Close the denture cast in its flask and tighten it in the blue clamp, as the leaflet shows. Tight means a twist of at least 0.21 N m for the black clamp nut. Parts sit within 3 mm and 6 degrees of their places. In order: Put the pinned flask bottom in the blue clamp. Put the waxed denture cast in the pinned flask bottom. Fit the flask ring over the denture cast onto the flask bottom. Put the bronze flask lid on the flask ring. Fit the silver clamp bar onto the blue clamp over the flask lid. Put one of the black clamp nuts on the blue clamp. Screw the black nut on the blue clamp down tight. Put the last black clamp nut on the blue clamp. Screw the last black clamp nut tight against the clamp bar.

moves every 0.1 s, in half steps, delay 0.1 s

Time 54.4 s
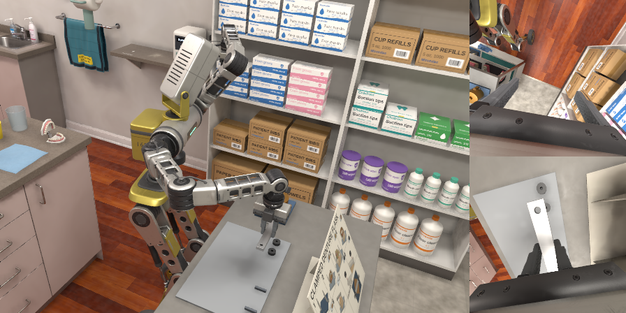C531 R542726500500600500591500459026e471676482 L500667711500600500523500597110e509627641

R526496607
R526496607
R526498607e557488542
R526498607e557484549
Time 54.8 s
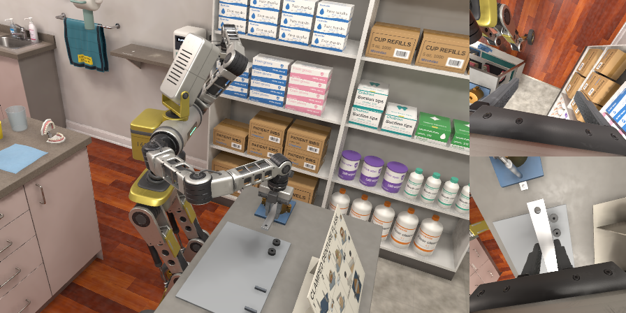C531 R548726526500600500591500459026e486674491 L500667711500600500523500597110e509626641

R526496607
R524496606
R526496607
R526498607
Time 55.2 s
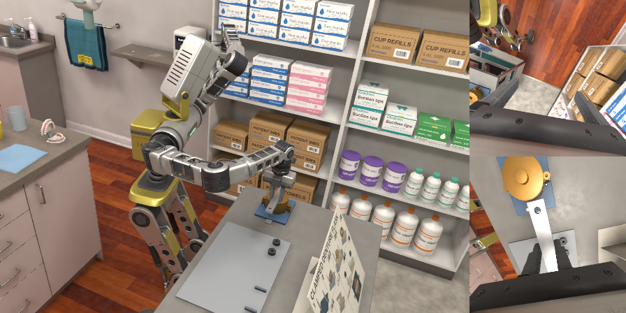C531 R553726546500600500591500459026e495673500 L500667711500600500523500597110e509627641

R524498606
R525500605
R524502599
R518508574
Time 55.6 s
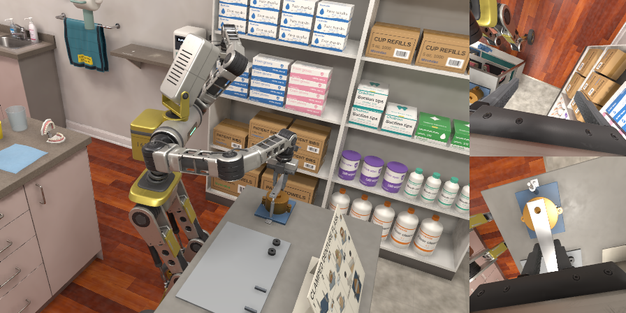C531 R559726569500600500591500459026e506673517 L500667711500600500523500597110e509627641

R510516546
R505524519
R501526506
R501520498
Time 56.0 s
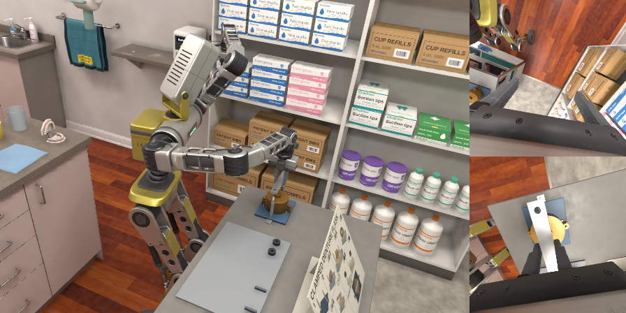C531 R561730578500600500591500459026e511675526 L500667711500600500523500597110e509627641

R499512497
R498504499
hold
R500498500
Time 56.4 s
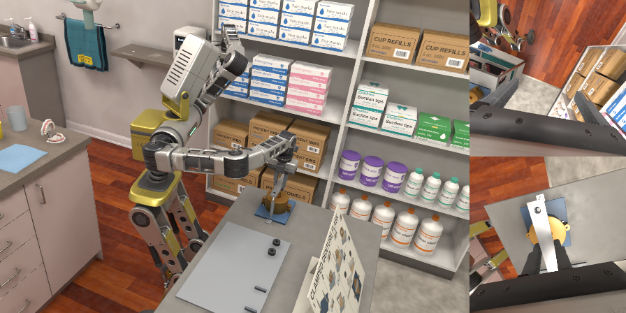C531 R561733578500600500591500459026e511676526 L500667711500600500523500597110e509627641

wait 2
R500504500
R500508500
R500510500
R499506502
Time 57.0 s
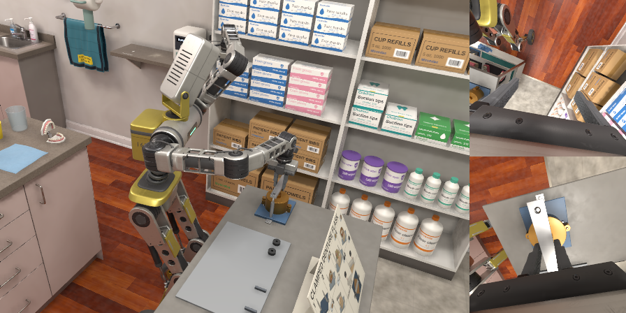C531 R561735578500600500591500459026e511677526 L500667711500600500523500597110e509627641

R497502501
hold
R501498498
hold
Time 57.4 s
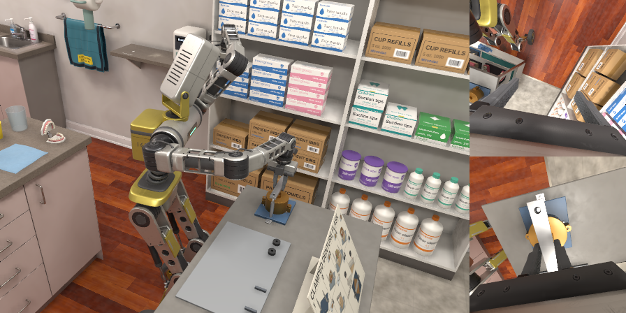C531 R561736578500600500591500459026e511678526 L500667711500600500523500597110e509627641

R500500500
R499512502
R500526500
R500532500
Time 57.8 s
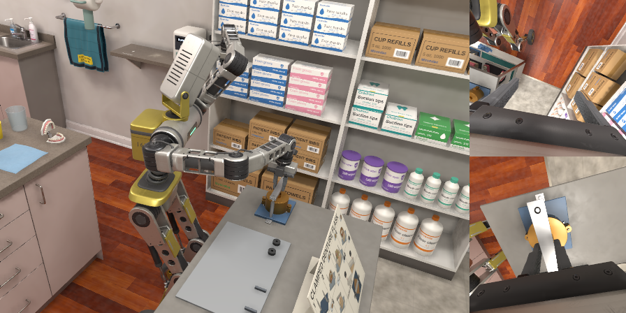C531 R561739578500600500591500459026e511679526 L500667711500600500523500597110e509627641

R500530500
R499518502
hold
hold
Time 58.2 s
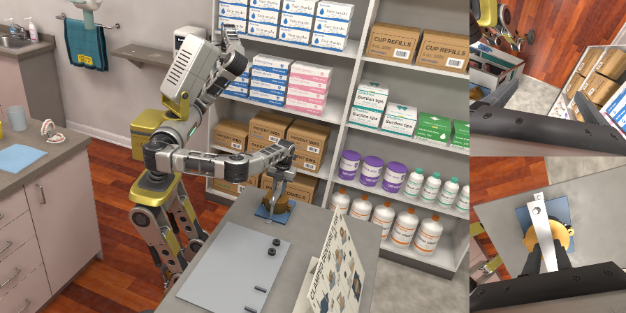C531 R561743578500600500591500459026e511681526 L500667711500600500523500597110e509627641

R500504500500500500516
hold
hold
hold
hold
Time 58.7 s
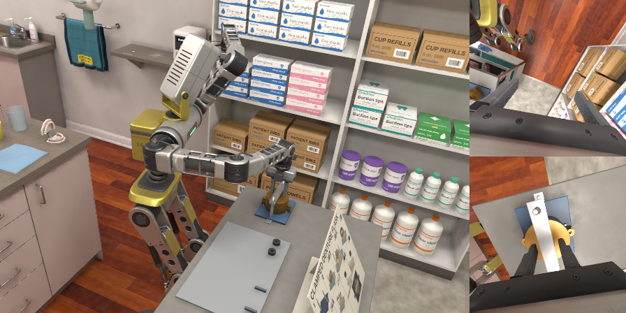C531 R561743578500600500591500459042e511681526 L500667711500600500523500597110e509627641

hold
R498474499
R499450497
R498446487500496500500
R496458472500490500508
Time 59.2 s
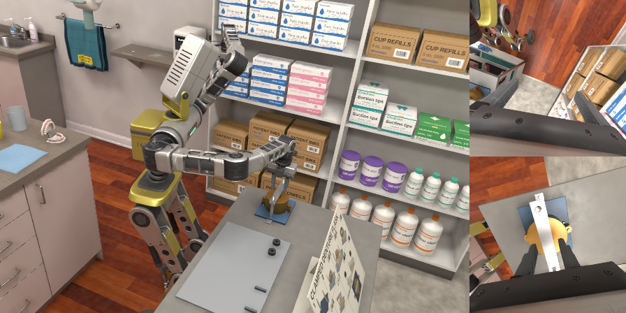C531 R560735577500600500592500460042e511678525 L500667712500600500523500597110e509627641

R496470446500480500500
R494482426500472500500
R493490428500472500500
R494496438500476500500
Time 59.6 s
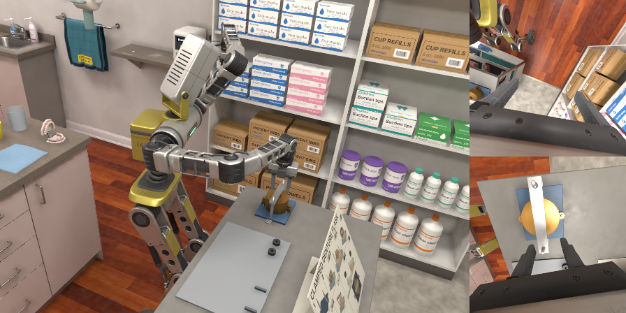C531 R559731563501600500597499477050e506676515 L500667711500600500523500597110e509627641

R495500436499474502500
R493504428499472502500e470500453
R492508418500468500500e467498451
R492510410500466500500
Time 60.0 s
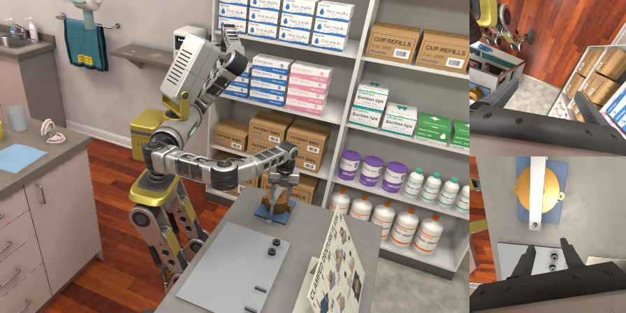C531 R558731550500600500600500495050e502676508 L500667711500600500523500597110e509627641

R491518408500466500500
R492528410500466500500
R493542420500468500500
R494554433499474502500
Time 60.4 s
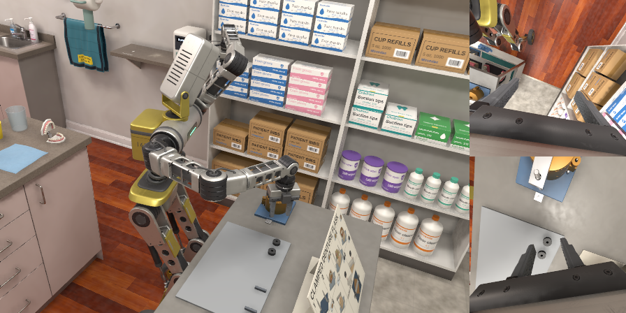C531 R556737529500600500597499523050e492680495 L500667711500600500523500597110e509627641

R496556457499484502500
R497550482500492500500
R499530494
hold
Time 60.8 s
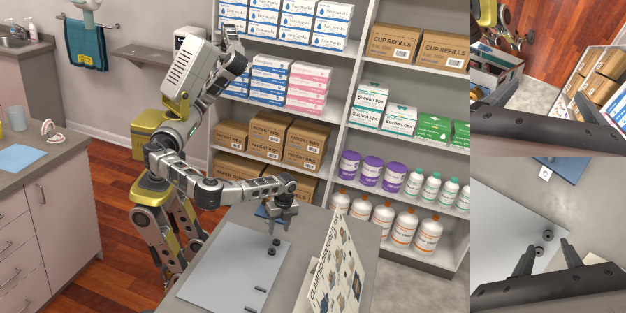C531 R555747523500600500595500531050e490684493 L500667711500600500523500597110e509627641

hold
hold
hold
R502524501500494500500
R502546501500486500500
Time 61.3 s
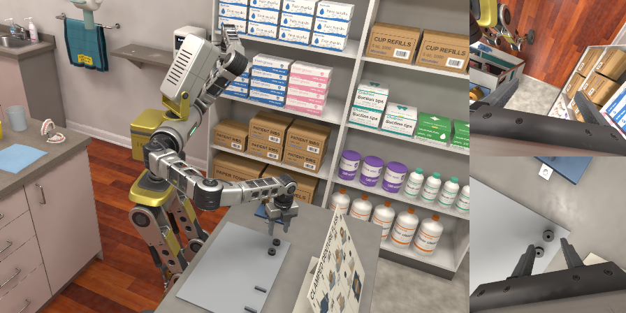C531 R555749523500600500595500532050e490685493 L500667712500600500523500597110e509627641

R500554500500486500500
R502546501500490500500
R500538500498494499500
R500532500
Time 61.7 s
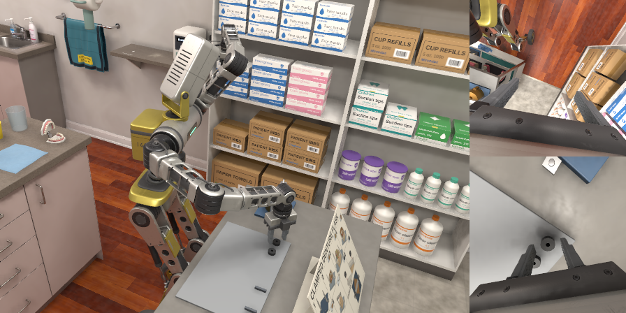C531 R555759523500600500592500540050e491689494 L500667711500600500523500597110e509627641

R500518500
hold
hold
R500500500500500500468
hold
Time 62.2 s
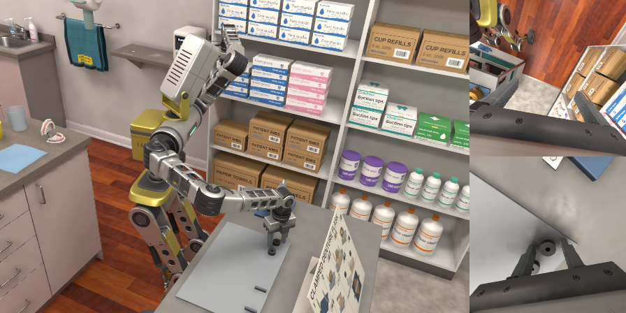C531 R555762523500600500592500540050e491691494 L500667711500600500523500597110e509627641

hold
hold
hold
hold
R500468500
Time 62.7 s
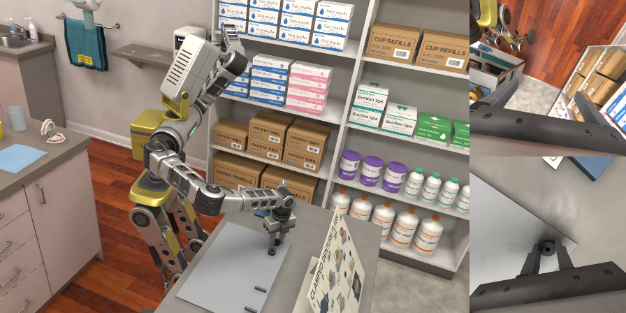C531 R555762523500600500592500540029e491691494 L500667711500600500523500597110e509627641

R499436502
R500412504
R499404506502496501500
R500400519502490501500e504452505
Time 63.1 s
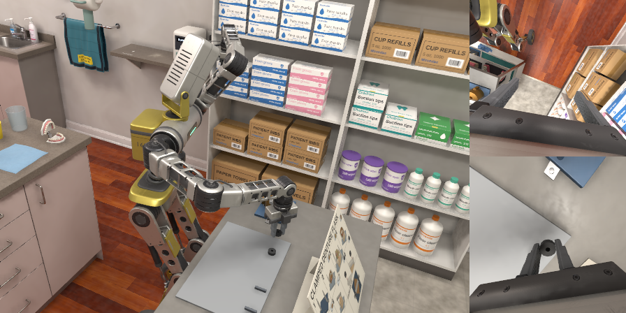C531 R555745524501600500591499541029e490684493 L500667711500600500523500597110e509627641

R499406532499484502500e509454512
R498422553499476502500e517460522
R496444568500470500500
R497464578500466500500
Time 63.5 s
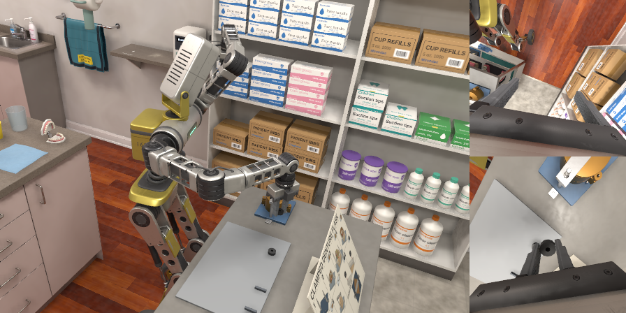C531 R555729532500600500585500553029e492677496 L500667711500600500523500597110e509627641

R496484580500464500500
R497496578500464500500
R497500578500464500500
R496502575502466501500
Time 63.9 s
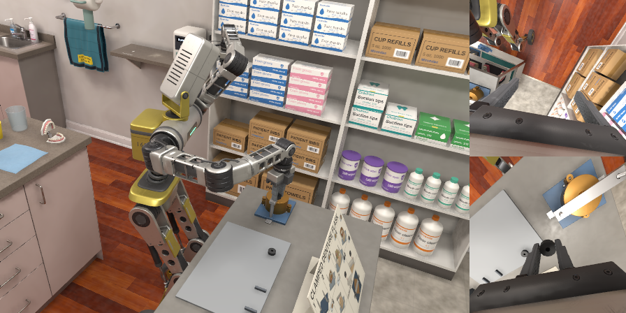C531 R554726549500600499567500574029e498674503 L500667711500600500523500597110e509627641

R498506569502470501500
R499514548500478500500
R499522528501488498500
R500526512501494498500
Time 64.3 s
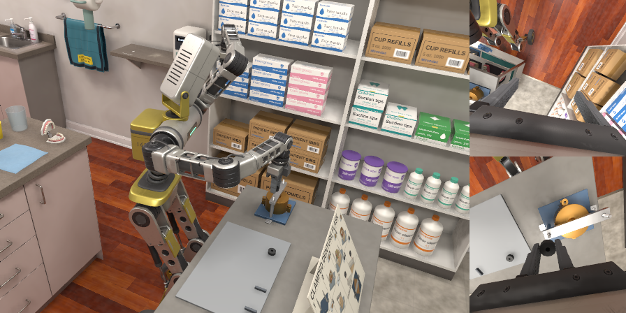C531 R554728562500600500551500586029e503675510 L500667712500600500523500597110e509627641

R499526502500498500500
R500520500
R500514500
hold
